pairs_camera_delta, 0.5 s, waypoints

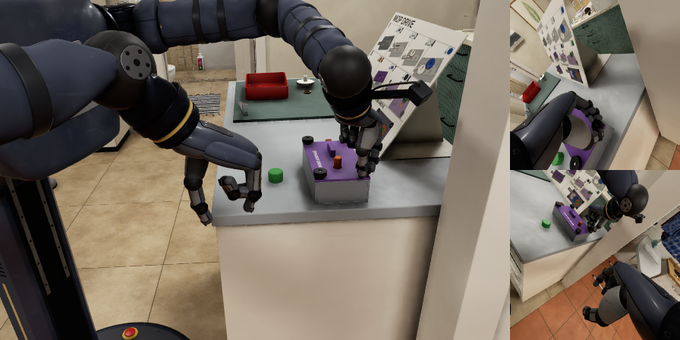R -34 50 527, 4 89 45, 90 -23 36, 27, tips 15 17 124, 15 75 125, 6 43 74, -10 41 66, -21 39 59. L 199 -5 739, 5 89 45, -48 41 -78, 15, tips 15 -32 124, 24 -60 126, 7 -63 125, -10 -42 56, -22 -41 51. Base. Camera 1286, -4 -89 -45

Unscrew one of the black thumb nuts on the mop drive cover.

R: position x=+0 y=-1 z=+1 grip=-1 thumb thumb_x=+0 thumb_y=+0 thumb_z=+0 index index_x=+0 index_y=+0 index_z=+0 middle middle_x=+0 middle_y=+0 middle_z=+0 little little_x=+0 little_y=-1 little_z=-1 | L: position x=-1 y=+0 z=+0 rotation rx=+0.1 ry=-1.9 rz=-0.5 grip=-14 thumb thumb_x=+3 thumb_y=-11 thumb_z=-3 index index_x=-1 index_y=+6 index_z=-3 middle middle_x=-1 middle_y=+6 middle_z=-3 ring ring_x=+0 ring_y=+0 ring_z=+0 little little_x=+0 little_y=+0 little_z=+0 | base forward=+0 left=+0 turn_left=+0.0
